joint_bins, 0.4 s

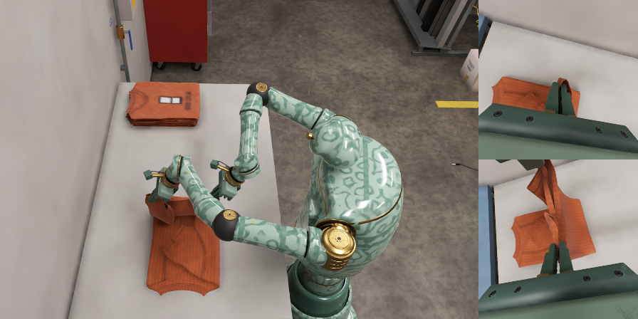R joints 111 17 -107 117 -144 87 71, 470 -8 243, 55 11 -83, 19 -98 0, 6. L joints 100 3 -99 57 91 -85 -84, 679 40 240, 53 10 -84, 20 -98 0, 3. Torso joints 349. Base. Camera 277 969 1563, 7 -66 -75, -99 -16 5

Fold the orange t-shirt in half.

129 139 126 134 127 125 125 15 126 114 130 109 128 128 123 2 128 125 142 128
